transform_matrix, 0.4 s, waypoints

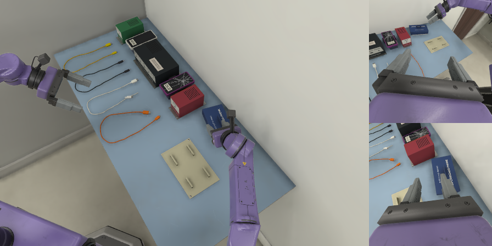R 637 -354 152, 62 47 -62, 61 -80 0, 50. L 499 76 321, 22 -84 -50, -97 -26 1, 94. Base. Camera 108 -416 1023, 49 18 -85, 34 -94 0
right matrix: 0.494 0.605 0.624 0.637 0.381 -0.796 0.471 -0.354 0.781 0.005 -0.624 0.152; gripper: 0.050
left matrix: 0.138 -0.965 0.221 0.499 -0.477 -0.261 -0.839 0.076 0.868 0.010 -0.497 0.321; gripper: 0.094
base: 0.000 0.000 0.000

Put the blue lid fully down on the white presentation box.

right matrix: 0.497 0.610 0.617 0.631 0.381 -0.793 0.476 -0.354 0.779 -0.001 -0.627 0.154
left matrix: 0.139 -0.965 0.222 0.500 -0.477 -0.261 -0.839 0.076 0.868 0.011 -0.497 0.320
